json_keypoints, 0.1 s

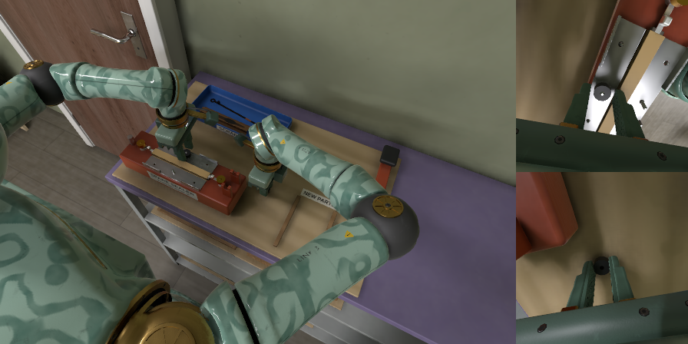R 470 -174 27, -1 0 -100, 100 -1 -1, 20. L 439 43 94, 0 0 -100, -99 -13 0, 30. Base. Camera 101 -322 739, 48 22 -85, 44 -90 1
{"right": {"points": [471.1, -173.0, 147.4, 450.6, -173.2, 27.5, 490.3, -173.8, 27.3]}, "left": {"points": [439.5, 43.0, 214.4, 414.4, 40.0, 94.5, 463.9, 46.6, 94.3]}, "base": [0.0, 0.0, 0.000]}

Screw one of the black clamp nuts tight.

{"right": {"points": [471.0, -173.2, 147.3, 460.2, -173.5, 27.4, 480.6, -173.8, 27.3]}, "left": {"points": [439.2, 42.3, 213.9, 411.0, 38.4, 94.0, 466.3, 47.0, 93.8]}, "base": [0.1, 0.1, 0.000]}
